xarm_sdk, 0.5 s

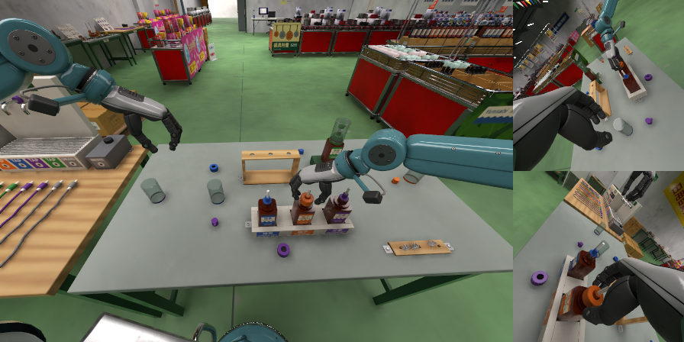R 476 -64 944, 0 -1 -100, 22 97 -1, 41, tips 15 18 125, 24 75 126, 6 75 126. L 440 310 1093, -1 0 -100, -57 82 0, 26, tips 15 -26 125, 23 -67 125, 6 -67 125. Base. Head 12 45. Camera 158 17 1340, 70 15 -70, 21 -98 0
right.set_servo_cartesian([476.0, -63.9, 943.5, -179.7, 0.3, 167.0])
right.set_gripper_position(367)
right.move_thumb(14.7, 18.4, 124.5)
right.move_index(23.8, 74.8, 125.7)
right.move_middle(6.0, 74.9, 125.6)
left.set_servo_cartesian([440.4, 309.6, 1092.7, 179.8, -0.3, -145.2])
left.set_gripper_position(227)
left.move_thumb(14.9, -26.4, 124.8)
left.move_index(23.3, -66.9, 124.9)
left.move_middle(6.1, -67.1, 125.2)
base.move(0.0, 0.0, 0.0)
head.move(12.0, 44.6)

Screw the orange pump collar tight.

right.set_servo_cartesian([475.3, -63.2, 943.3, -179.6, -0.1, 207.6])
right.set_gripper_position(368)
right.move_thumb(14.5, 18.6, 124.5)
right.move_index(23.8, 74.9, 125.7)
right.move_middle(6.0, 75.2, 125.6)
left.set_servo_cartesian([440.5, 309.7, 1092.6, 179.8, -0.3, -145.2])
left.move_thumb(14.8, -26.5, 124.8)
left.move_middle(6.1, -67.0, 124.8)
base.move(0.1, 0.1, 0.0)
